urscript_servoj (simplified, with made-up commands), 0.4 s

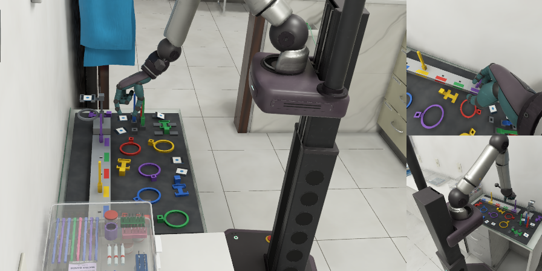R joints 17 49 9 116 -41 -27 34, 535 29 977, 4 32 -95, 100 4 5, 18, tips 15 24 124, 15 70 125, 6 43 74, -10 40 66, -22 39 60. Torso joints 854. Base. Camera 403 1453 1812, -7 -84 -54, -100 2 9
servoj([0.2940, 0.8555, 0.1572, 2.0222, -0.7163, -0.4750, 0.5950])
rq_move(207)
set_thumb([0.015, 0.024, 0.124])
set_index([0.015, 0.070, 0.125])
set_middle([0.006, 0.043, 0.074])
set_ring([-0.010, 0.040, 0.066])
set_little([-0.022, 0.039, 0.060])
set_torso([0.854])
set_base([0.000, 0.000, 0.0000])

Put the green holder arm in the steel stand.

servoj([0.6400, 0.8478, 0.2124, 1.9938, -1.2369, -0.4571, 0.8202])
rq_move(208)
set_index([0.015, 0.069, 0.125])
set_middle([0.006, 0.044, 0.074])
set_torso([0.853])
